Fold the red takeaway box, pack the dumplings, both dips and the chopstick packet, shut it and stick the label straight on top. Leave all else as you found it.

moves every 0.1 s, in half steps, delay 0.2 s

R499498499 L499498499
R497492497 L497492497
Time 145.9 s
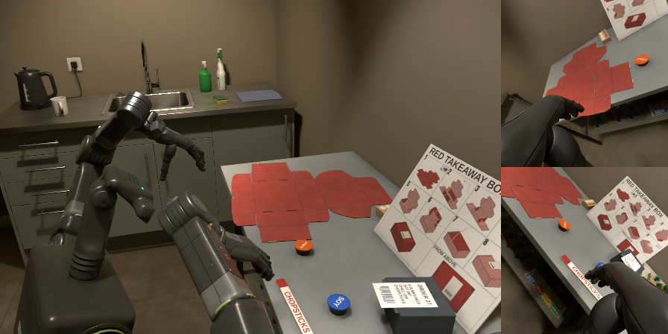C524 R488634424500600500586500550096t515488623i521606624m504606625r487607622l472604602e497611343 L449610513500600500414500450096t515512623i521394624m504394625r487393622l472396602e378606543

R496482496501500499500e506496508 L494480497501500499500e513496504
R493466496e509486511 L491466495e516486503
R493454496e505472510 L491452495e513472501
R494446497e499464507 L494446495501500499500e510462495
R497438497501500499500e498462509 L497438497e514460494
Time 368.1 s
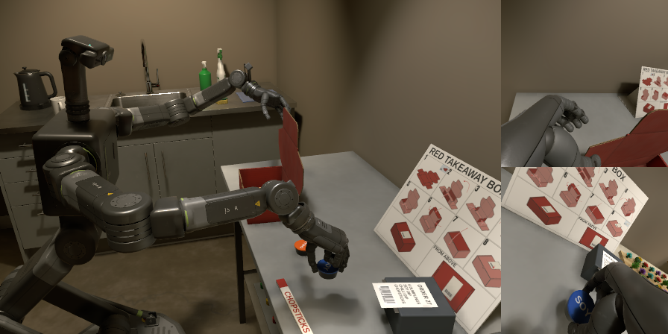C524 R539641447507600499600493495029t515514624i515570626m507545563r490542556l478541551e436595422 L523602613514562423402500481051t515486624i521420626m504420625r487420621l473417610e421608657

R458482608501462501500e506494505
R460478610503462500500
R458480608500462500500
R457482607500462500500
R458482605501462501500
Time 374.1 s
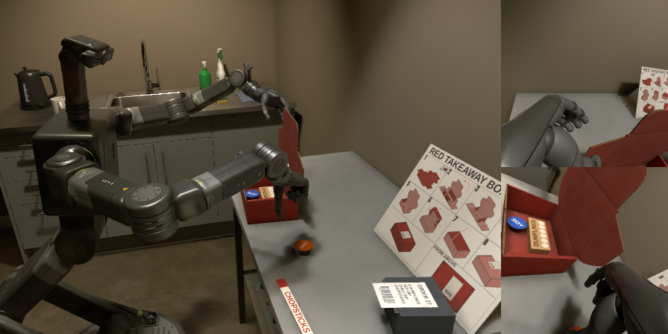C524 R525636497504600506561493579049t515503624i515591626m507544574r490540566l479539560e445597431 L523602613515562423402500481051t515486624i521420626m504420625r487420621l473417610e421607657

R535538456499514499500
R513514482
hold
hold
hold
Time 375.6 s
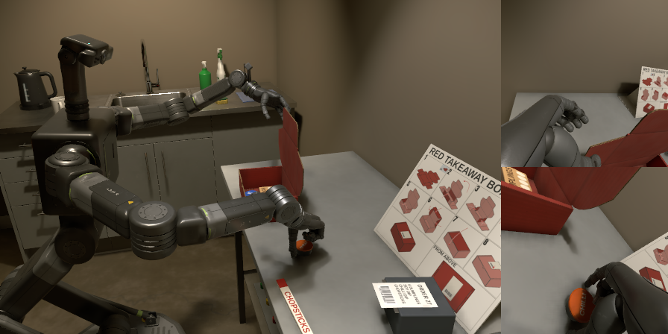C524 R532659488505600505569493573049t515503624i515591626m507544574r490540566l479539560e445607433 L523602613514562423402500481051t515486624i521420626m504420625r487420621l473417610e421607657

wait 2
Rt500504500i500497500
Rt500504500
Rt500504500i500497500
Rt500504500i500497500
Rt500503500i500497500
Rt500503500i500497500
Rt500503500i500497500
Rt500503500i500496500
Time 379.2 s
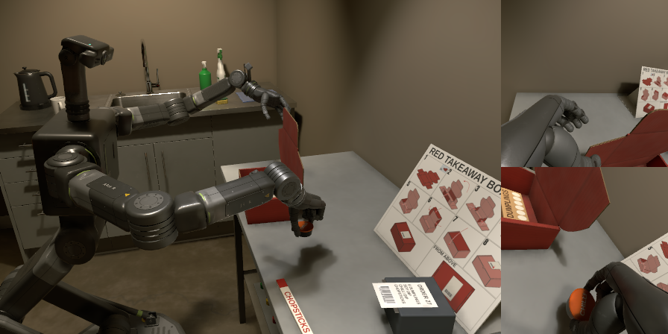C524 R532644488505600505569493572027t515518624i514576626m507545563r490543556l478541551e445600432 L523602613514562423402500481051t515486624i521420626m504420625r487420621l473417610e421607657

R453466573500476500500e508484510
R440456599500470500500e512480516
R438460598500470500500e517482520
R438464601501470501500e521490527
R440470599501470501500e523490531
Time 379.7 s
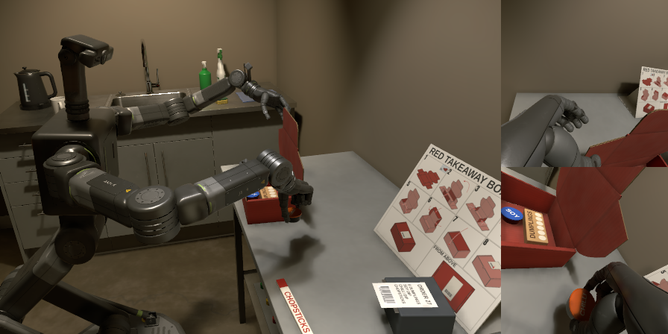C524 R521637507504600505553493585027t515518624i514576626m507545563r490543556l478541551e447597434 L523602613514562423402500481051t515486624i521420626m504420625r487420621l473417610e421607657

R440474599500470500500
R437482599500470500500
R437488599500470500500
R438494598501470501500
R442502593501470501500e528500555
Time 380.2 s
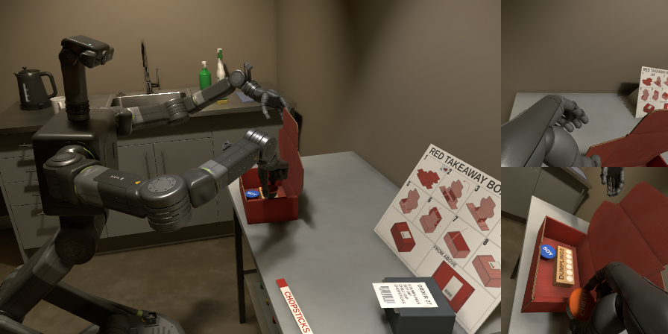C524 R506632532502600506529494595027t515518624i514576626m507545563r490543556l478541551e453596443 L523602613514562423402500481051t515486624i521420626m504420625r487420621l473417610e421607657

R450512582500474500500
R467536554500482500500
R486560528
R499576507
R504574501
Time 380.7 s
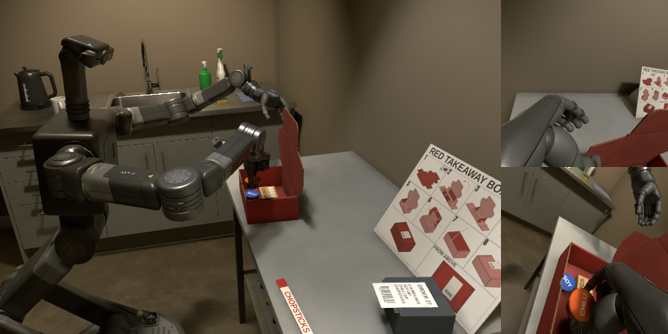C524 R498639547501600506514494599027t515518624i514576626m507545563r490543556l478541551e458599453 L523602613514561422402500481051t515486624i521420626m504420625r487420621l473417610e421607657

R504572498e499532501
R504566498
R503550497
R501532499t499507499i501493499
R499516499t500502500i501498500
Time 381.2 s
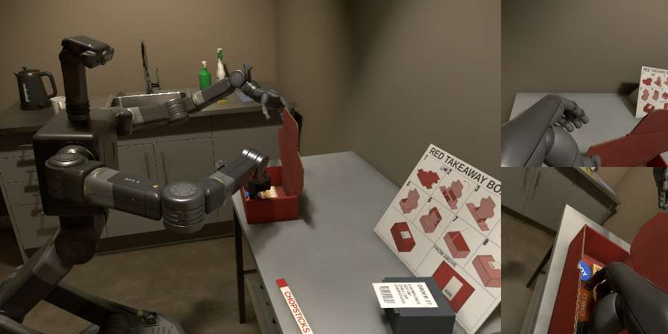C524 R499657547500600506514494599027t515518624i514576626m507545563r490543556l478541551e458607454 L523602613514562422402500481051t515486624i521420626m504420625r487420621l473417610e421607657

Rt500499500i500501500
Rt501499500i500501500
Rt501498500i500501500
Rt501498500i500502500
Rt500494500i500506500m500499502r500499501l500499501
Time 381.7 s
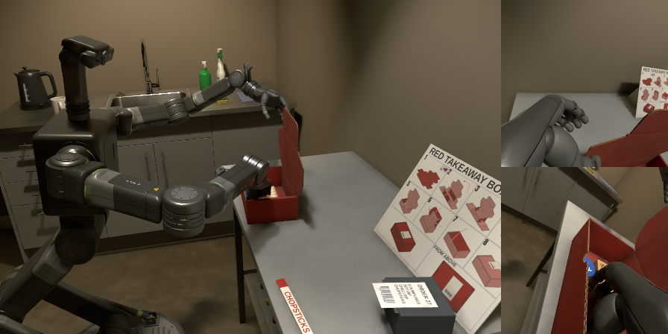C524 R499658547501600506514494599031t515516625i515578626m507545563r490543556l478541551e458608454 L523602613514562422402500481051t515486624i521420626m504420625r487420621l473417610e421607657

Rt500493500i500507500m500499506r500499502l500499504
Rt500495500i500505500r500498506l500499503
Rm500500506r500499504l501499506
R497492497m500500506
R497470497i500499500r500498503l501499504
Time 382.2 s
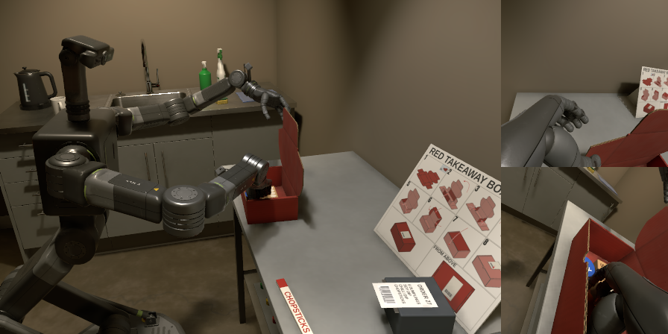C524 R499658547501600506514494599040t515509625i515585626m507544570r490541561l478540556e458608454 L523602613514562422402500481051t515486624i521420626m504420625r487420621l473417610e421607657

R497440497r500498503
R496408499m500500501r500499503
R491392498e503446500
R492392490500502500500r500501501e498444493
R496404478500506500500t500501500i500499500r500501502e495450487
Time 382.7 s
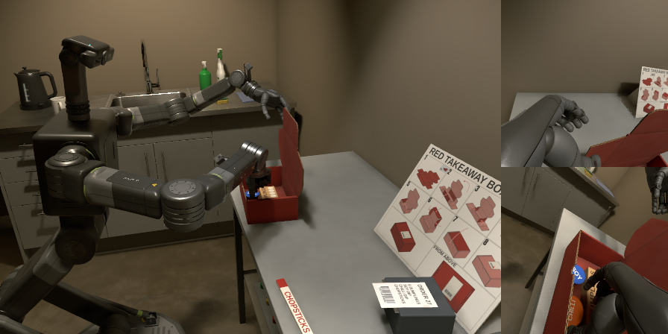C524 R499640547501600506514493599040t515509625i515584626m507544574r490539564l479539559e458601453 L523602613514561422402500481051t515486624i521420626m504420625r487420621l473417610e421607657

R504446445500516500500t500504500i501497500r500501501e483474460
R513482412499526501500t500501500i500499500e467490432
R519508390499532501500t500502500i500498500e458502421
R520512386499534501500t500506499i500494499m500500498r500500498l500500498e455504427
R520514386499534501500t500500499i500499500m500500501r500500501l500500501e451504429
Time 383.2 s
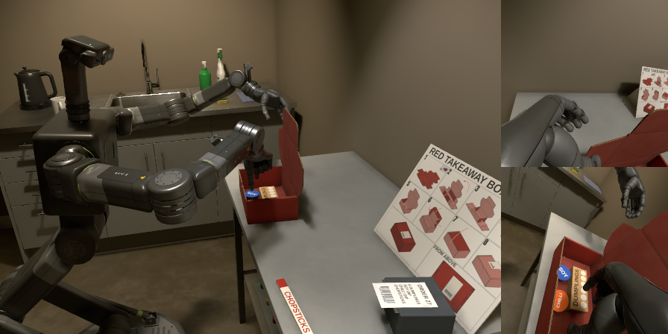C524 R501632532501600506529494595037t515511625i515582626m507544574r490540566l479539559e452595441 L523602613514562422402500481051t515486624i521420626m504420625r487420621l473417610e421607657

R522516387499534501500t500506500i500495500m500500499r500500499l500500499e450504436
R522516387499534501500t500499500i500501500m500500501r500500501l500500501e450504441
R522514387499534501500i500499500e449504446
R520516386497532503500t500499500i500501500r500500501e452504451
R522514387497532500500i500499500
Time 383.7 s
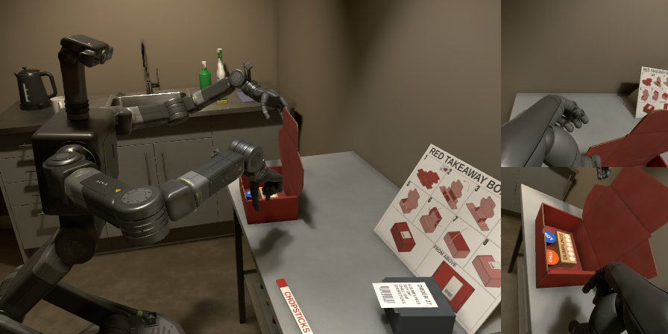C524 R506636504502600505556495583031t515515624i515578625m507544574r490540565l478539559e439596425 L523602613514562423402500481051t515486624i521420626m504420625r487420621l473417610e421607657

R522514387497534500500t500502500
R520512389499534501500t500502500
R519514387497534503500t500505500i500495500
R520514389499534501500t500502500i500498500
R522514387497534500500t500503500i500497500e469498480
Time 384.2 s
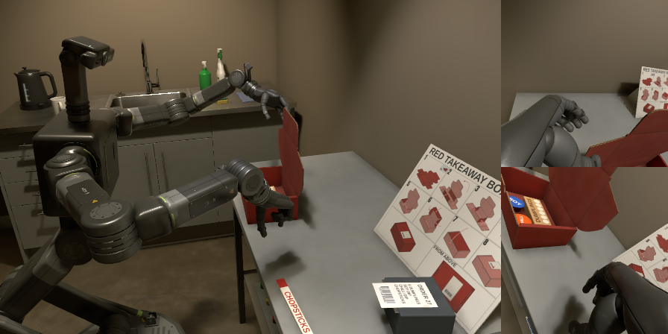C524 R511640474501600503579498562027t515518624i515575625m507544574r490540566l478539559e428597416 L523602613514562423402500481051t515486624i521420626m504420625r487420621l473417610e421607657

R522514387497534500500t500501500i500500499e474496484
R520514389496534502500i500500499
R520516389497534500500t500501500i500499500
R522514387499534501500t500503500i500497500l501500500
R520512394499530501500t500501500i500500501
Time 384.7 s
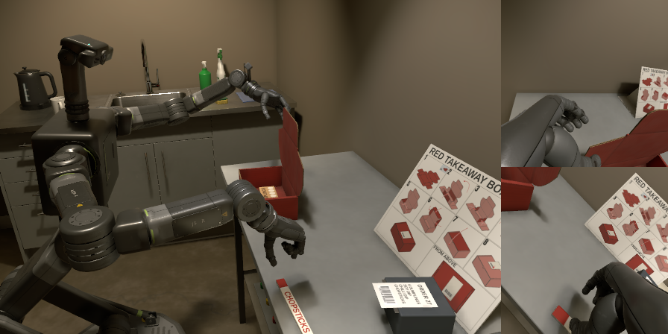C524 R516644448500600501592499539025t515519624i515574625m507544574r490540566l478539559e421598412 L523602613514562423402500481051t515486624i521420626m504420625r487420621l473417610e421607657

R512508430497520500500t500503500i500498500
Rt500499500i500501500
R499496499499502499500
hold
R497496503
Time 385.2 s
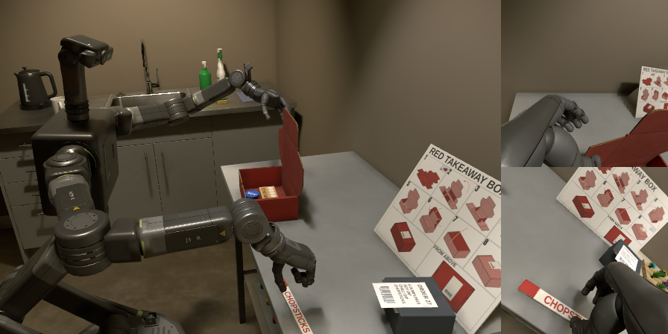C524 R519646434500600500597500525023t515520624i515573625m507544574r490540566l479539560e420598411 L523602613514562423402500481051t515486624i521420626m504420625r487420621l473417610e421607657

Ri500502500m500500501
Rt499493502i501507502m499501510r500500502l500500501
Rt500485502i503519502m498509532r499502526l501498514
Rt500476500i504527499m498537547r497527551l499509538
Rt501477497i505519498m498559538r497556551l493541546
Rt500483497i503510498m499552518r499556528l492564527
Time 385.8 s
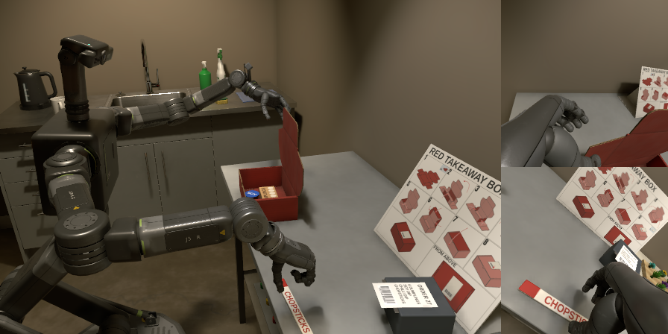C524 R519646434500600500597500525053t515505626i518593627m505554608r489542595l480537577e420598411 L523602613514562423402500481051t515486624i521420626m504420625r487420621l473417610e421607657

Ri502505499r500536505l492553505
Rm500509499r501514499l499525495
Ri500502499r500510499l501509496
Rr500507499
Rt500501500i500497501m500499500r500502499l500501500
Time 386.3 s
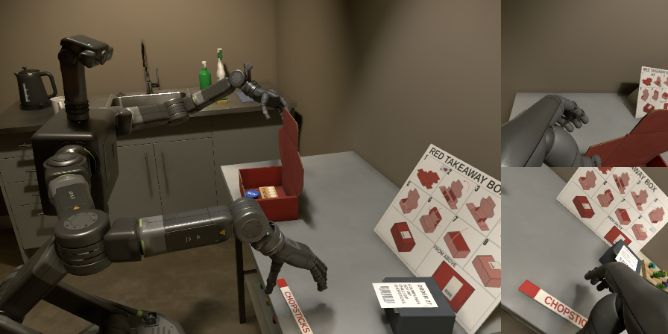C524 R519646434500600500597500525096t515488623i521605624m504605625r488601623l471601604e420598411 L523602613514562423402500481051t515486624i521420626m504420625r487420621l473417610e421607657

R497500500t500506502i500495502m500498501
R497502500i500495501m500497500l500498501
R497504500i500498500m501500500r500496500l500498501
R497504503t500506501i500498500m500499500r500494500l500496502
Rt500501500i500504499m500498500r500499500l500502499
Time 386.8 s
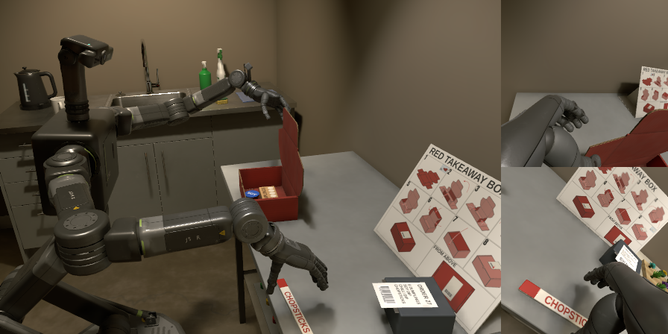C524 R519647434500600500597500525093t515493625i521599626m504603626r488604622l472601604e420599411 L523602613514562423402500481051t515486624i521420626m504420625r487420621l473417610e421607657

R497502503t500502500i500500499m500492500r500496500l500499501
R497502500t500501499i500497498m500490500r500495500l501495502
R497504500t500508499i500492499m500490500r500495500l501492504
R497504500t500503500i500502500m500501500r500496500l500496502
R499504501t499500500i501500500m500499500r500498500l500494502
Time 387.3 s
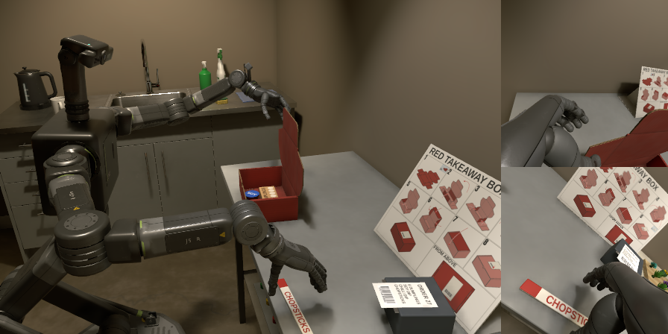C524 R519648434500600500597500525082t515498625i521594626m504595625r488596622l472597606e419599411 L523602613514562423402500481051t515486624i521420626m504420625r487420621l473417610e421607657

R499504501t500503500i500497500m500495500r500495500l500497501
R499506501t500508500i500491500m500489500r500495500l500496501
R496506502t500501500i500502500m500500499
R496508502t500505500i500499500m500499500r500494500l500497501
R497508500t500501500i500500499m500497500r500498500l500496500
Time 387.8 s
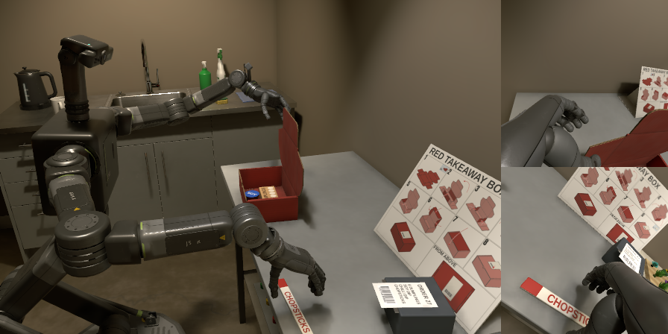C524 R519650434500600500597500525067t515505625i521589626m504587626r488590622l472590609e419599411 L523602613514562423402500481051t515486624i521420626m504420625r487420621l473417610e421607657

R497508500t500507499i500492499m500489500r500494500l500494500
R499506501t500510500i500490500m500490500l500495500
R497506503t500511500i500488500r499490500l500494500
R499506501t500504500i500495500m500495500r499495500l500494500
R499512501t500503500i500495500m500496500r500495500l500495500
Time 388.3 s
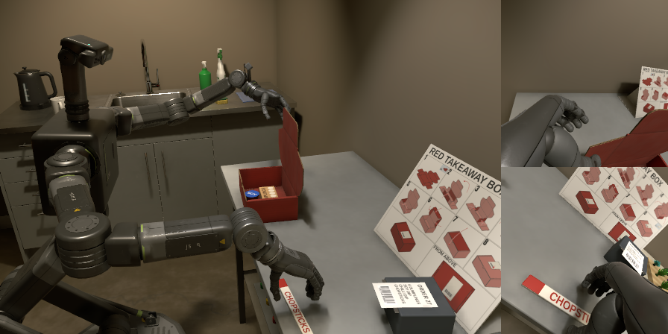C524 R519653434500600500597500525052t515513624i521582625m504579625r488583622l472583609e419600411 L523602613514562423402500481051t515486624i521420626m504420625r487420621l473417610e421607657

R497522500t500503500i500496500r500496500l500497500
R497530500t500499500i500499500m500499500
R497532500t500504500i500498500m500498500
R499524501t500502500m500499500
Rt500504500i500497500
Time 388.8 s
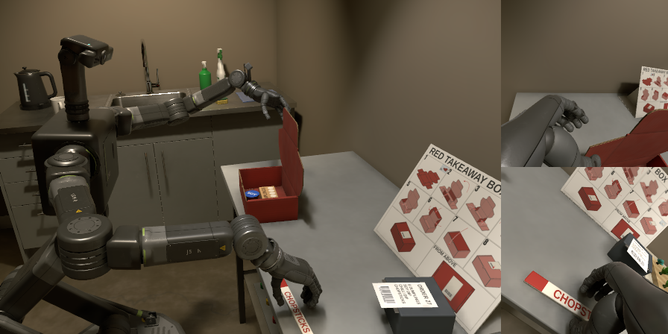C524 R519658434500600500597500525042t515517625i521575625m504574625r487575622l472576609e420602411 L523602613514562423402500481051t515486624i521420626m504420625r487420621l473417610e421607657

Rt500501500i500499500
Rt500503500i500497500m500497500r500497500l500497500
Rt500505500i500495500m500495500r500495500l500495500
Ri500495500m500495500r500495500l500495500
Rt500506500i500495500m500495500r500495500l500495500
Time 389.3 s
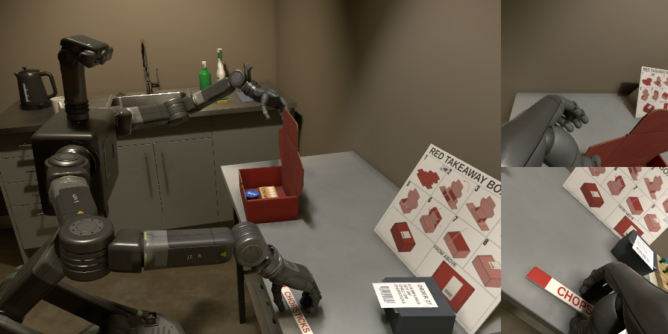C524 R519660434500600500597500525036t515521625i521572625m504572625r487573622l472575609e420602411 L523602613514562423402500481051t515486624i521420626m504420625r487420621l473417610e421607657

Rt500506500i500495500m500495500r500495500l500495500
Ri500495500m500495500r500495500l500495500
Rt500506500i500494500m500495500r500495500l500495500
Rt500506500i500494500m500495500r500495500l500495500
Rt500501500i500499500m500495500r500494500l501495500
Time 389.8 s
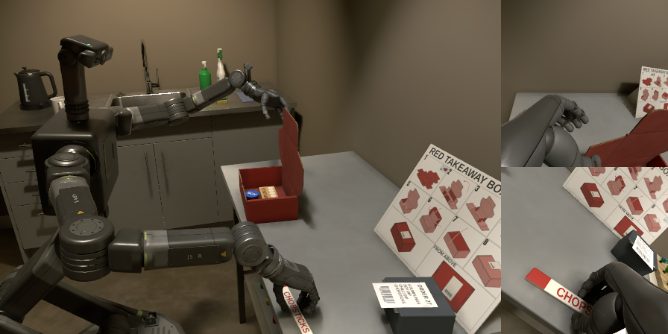C524 R519660434500600500597500525021t515527625i521564626m504564625r487565622l472567609e420602411 L523602613514562423402500481051t515486624i521420626m504420625r487420621l473417610e421607657

Rt500507498i500497499m500499499r500494500l501495500
Rt501512496i500495498m500499498r500497499
Rt501517495i500493498m500498498
R497498500r501497499l500499500e500492500
R497490500t501514496r501498499
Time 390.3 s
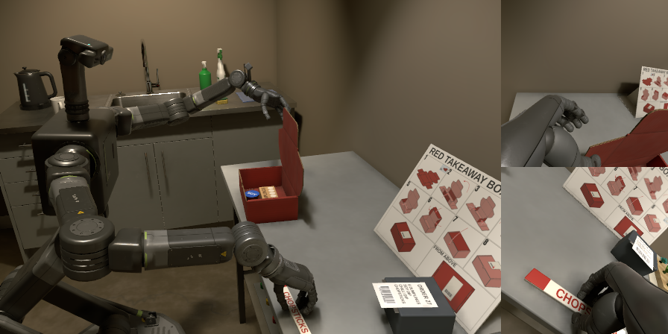C524 R519660434500600500597500525018t515529625i521561626m504562625r487560622l473559609e420602411 L523602613514562423402500481051t515486624i521420626m504420625r487420621l473417610e421607657

R499478501
R499458501i499492497
R499440501t500513496
R497430500m500496499r500501500
R499432501
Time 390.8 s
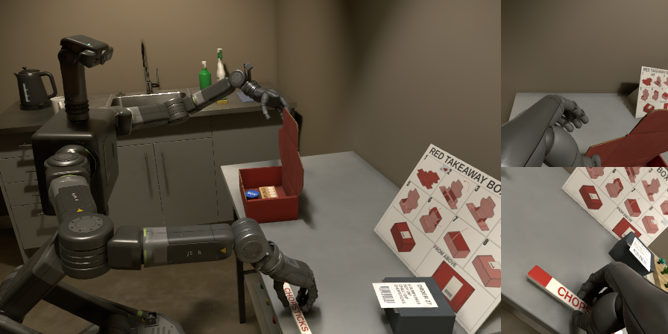C524 R519656434500600500597500525017t516530624i521562626m504562625r488558621l473559609e419600411 L523602613514562423402500481051t515486624i521420626m504420625r487420621l473417610e421607657

R499454501
hold
hold
hold
hold
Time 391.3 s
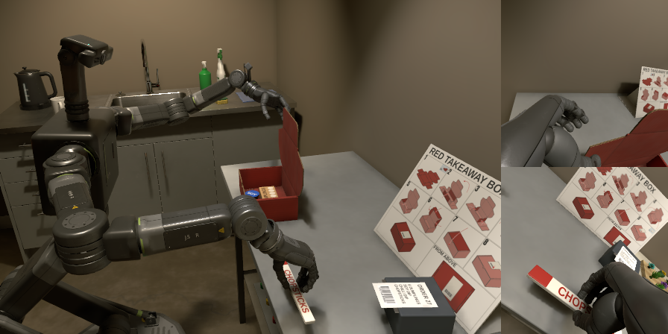C524 R519645434500600500597500525017t515530624i520562626m504563625r488559621l473559609e419598411 L523602613514562423402500481051t515486624i521420626m504420625r487420621l473417610e421607657

R491488546500502500500
R486480593
R483474623500502500500
R483476620500504500500e531486517
R483476620500504500500
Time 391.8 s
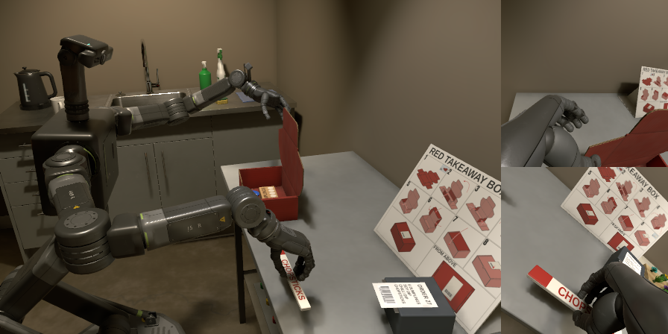C524 R517642451500600500597500523017t515530624i520562626m504563625r488559621l473559609e421597412 L523602613514562423402500481051t515486624i521420626m504420625r487420621l473417610e421607657

R483474620500504500500
R483474620
R483476620500504500500
R483478620e556484545
R483480620500504500500e559480554
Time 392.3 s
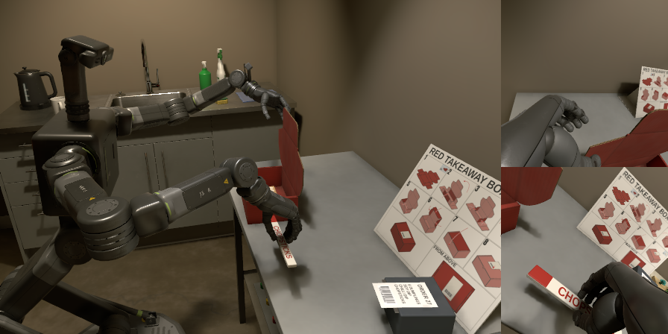C524 R514637477500600500598500521017t515530624i520562626m504563625r488559621l473559609e432595419 L523602613514562423402500481051t515486624i521420626m504420625r487420621l473417610e421607657

R483482617501504501500
R483486620
R483492617500504500500
R483494620t500512497e559488581
R483496620500504500500e555486585
